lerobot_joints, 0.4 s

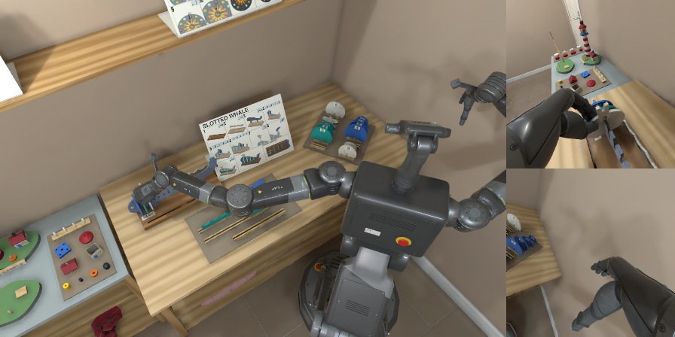R joints 116 39 -58 108 85 -115 65, 406 -156 457, 0 0 -100, 100 0 0, 96, tips 15 -12 123, 21 106 124, 4 106 125, -13 107 122, -28 104 102. L joints 102 127 -90 43 58 -53 72, -168 941 162, 25 32 -91, 77 -64 -2, 1, tips 15 -39 125, 23 -56 126, 6 -54 125, -10 -43 56, -22 -41 51. Torso joints 261. Base. Camera -738 172 1360, 56 26 -79, 37 -93 -4
{"right_j1.pos": 116.3, "right_j2.pos": 38.7, "right_j3.pos": -58.0, "right_j4.pos": 107.8, "right_j5.pos": 85.5, "right_j6.pos": -114.9, "right_j7.pos": 65.1, "right_grip.pos": 100, "right_thumb_x.pos": 15.0, "right_thumb_y.pos": -12.0, "right_thumb_z.pos": 123.1, "right_index_x.pos": 21.1, "right_index_y.pos": 105.6, "right_index_z.pos": 124.2, "right_middle_x.pos": 4.0, "right_middle_y.pos": 106.3, "right_middle_z.pos": 125.3, "right_ring_x.pos": -12.5, "right_ring_y.pos": 106.7, "right_ring_z.pos": 121.6, "right_little_x.pos": -28.1, "right_little_y.pos": 104.4, "right_little_z.pos": 102.2, "left_j1.pos": 102.1, "left_j2.pos": 127.4, "left_j3.pos": -89.9, "left_j4.pos": 42.9, "left_j5.pos": 57.7, "left_j6.pos": -52.7, "left_j7.pos": 71.5, "left_grip.pos": 1, "left_thumb_x.pos": 15.0, "left_thumb_y.pos": -38.8, "left_thumb_z.pos": 125.2, "left_index_x.pos": 23.4, "left_index_y.pos": -55.7, "left_index_z.pos": 125.6, "left_middle_x.pos": 6.5, "left_middle_y.pos": -54.3, "left_middle_z.pos": 125.3, "left_ring_x.pos": -10.0, "left_ring_y.pos": -43.1, "left_ring_z.pos": 55.8, "left_little_x.pos": -21.8, "left_little_y.pos": -41.5, "left_little_z.pos": 51.0, "t1.pos": 260.7, "forward.pos": 0.0, "left.pos": 0.0, "turn_left.pos": 0.0}

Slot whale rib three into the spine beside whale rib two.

{"right_j1.pos": 116.2, "right_j2.pos": 38.7, "right_j3.pos": -58.0, "right_j4.pos": 107.9, "right_j5.pos": 85.5, "right_j6.pos": -114.8, "right_j7.pos": 65.1, "right_grip.pos": 100, "right_thumb_x.pos": 14.9, "right_thumb_y.pos": -12.0, "right_thumb_z.pos": 123.1, "right_index_x.pos": 21.1, "right_index_y.pos": 105.6, "right_index_z.pos": 124.2, "right_middle_x.pos": 3.9, "right_middle_y.pos": 106.3, "right_middle_z.pos": 125.3, "right_ring_x.pos": -12.6, "right_ring_y.pos": 106.7, "right_ring_z.pos": 121.6, "right_little_x.pos": -28.2, "right_little_y.pos": 104.3, "right_little_z.pos": 102.2, "left_j1.pos": 103.1, "left_j2.pos": 127.3, "left_j3.pos": -91.6, "left_j4.pos": 42.2, "left_j5.pos": 57.9, "left_j6.pos": -51.6, "left_j7.pos": 71.7, "left_grip.pos": 0, "left_thumb_x.pos": 15.1, "left_thumb_y.pos": -53.9, "left_thumb_z.pos": 120.1, "left_index_x.pos": 22.3, "left_index_y.pos": -49.5, "left_index_z.pos": 123.5, "left_middle_x.pos": 5.5, "left_middle_y.pos": -44.7, "left_middle_z.pos": 120.4, "left_ring_x.pos": -10.4, "left_ring_y.pos": -42.5, "left_ring_z.pos": 55.9, "left_little_x.pos": -21.2, "left_little_y.pos": -41.0, "left_little_z.pos": 51.8, "t1.pos": 261.5, "forward.pos": 0.0, "left.pos": -0.1, "turn_left.pos": 0.0}
